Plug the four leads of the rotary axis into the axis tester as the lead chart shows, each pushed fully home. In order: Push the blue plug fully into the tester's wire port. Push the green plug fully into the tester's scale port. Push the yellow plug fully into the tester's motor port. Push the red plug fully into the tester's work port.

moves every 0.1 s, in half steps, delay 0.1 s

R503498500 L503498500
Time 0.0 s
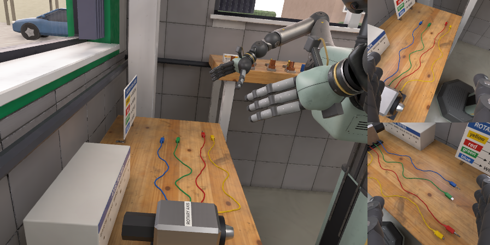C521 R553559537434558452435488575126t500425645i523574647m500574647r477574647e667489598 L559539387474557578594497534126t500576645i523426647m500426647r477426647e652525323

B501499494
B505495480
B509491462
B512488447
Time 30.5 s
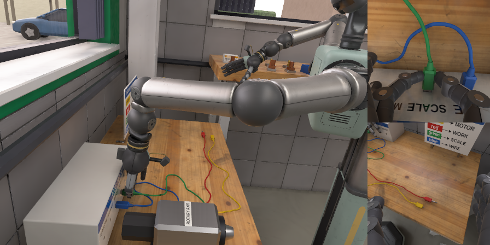C521 R568558570424558469455488589126t500425645i523574647m500574647r477574647e693489602 L473623416490599502497502400011t500516644i523422645m500487645r477422645e542536380

Lt500466479m500547463
L483500499t500464476m500550457
Lt500462474m500551454
Lt500463474
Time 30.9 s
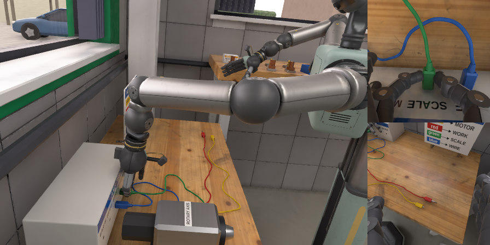C521 R568559570424558469455488589126t500425645i523574647m500574647r477574647e693489602 L471623416490599502496502400010t500515643i523422645m500487645r477422645e541536381

hold
hold
hold
hold
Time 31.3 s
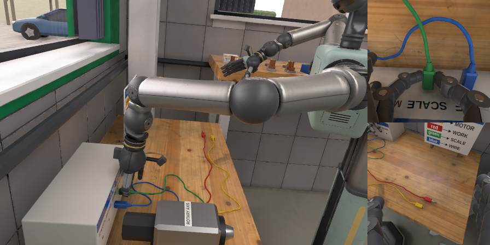C521 R568559570424558469455488589126t500425645i523574647m500574647r477574647e693489602 L471623416489599502496502400010t500514643i523422645m500486645r477422645e541536381

hold
hold
hold
hold
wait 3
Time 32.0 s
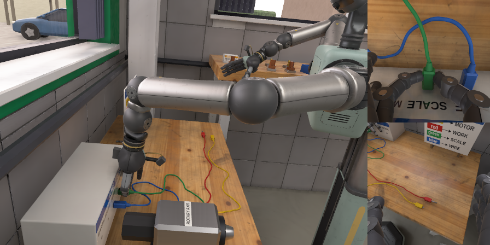C521 R568559570424558469455488589126t500425645i523574647m500574647r477574647e693489602 L470623416489599502496502400010t500514643i523422645m500486645r477422645e541536382

hold
L501498498
L506500500
hold
L506498500
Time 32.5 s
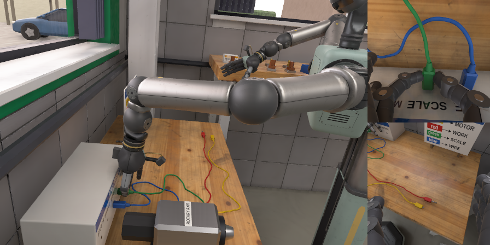C521 R567559570425558469455488589126t500425645i523574647m500574647r477574647e693489601 L470623416488599502497502400010t500514643i523422645m500486645r477422645e541536381

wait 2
L503498500t500480490m500532482
Lt500499500m500501500
L501498498t500501500m500500501
L501498498m500501500
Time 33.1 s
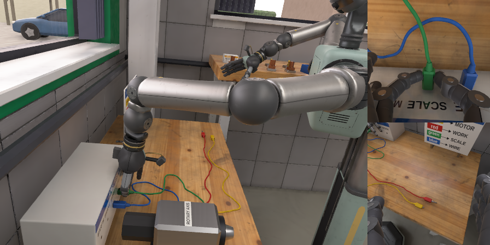C521 R568559570425558469455488589126t500425645i523574647m500574647r477574647e693489601 L470623416488599502496502400014t500516643i523422645m500484646r477422645e541536381

L503496500t500500499m500501499
L503492500t500501500m500501499
L506482500t500504500m500497499
L509472502e500480497
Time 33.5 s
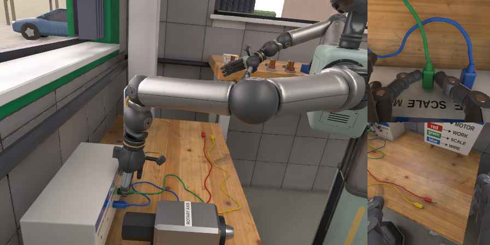C521 R567559570425558469455488589126t500425645i523574647m500574647r477574647e693489601 L470621416489599502496502400017t500518643i523422645m500483646r477422645e542535380

L519454508500504500500e505466494
L531442519502508501500t500502501i500488494m500497501r500489494e511458483
L546448544503516503500t500503501i500486492m500497501r500486492e513452485
L558464567505524504500i500486492m500497501r500482490e511454491
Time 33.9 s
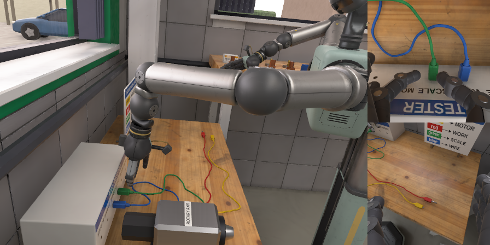C521 R567559569425558469455488589126t500425645i523574647m500574647r477574647e694489601 L475612419488599503492503400023t500521644i523416642m500480646r477417642e543529378

L565482581505528504500i500487491r500486491e507472495
L564492585505530504500t500502500i500490493r500490492
L563498587505532504500i500492493r500495495
L561498586506532505500i500495496r500497497
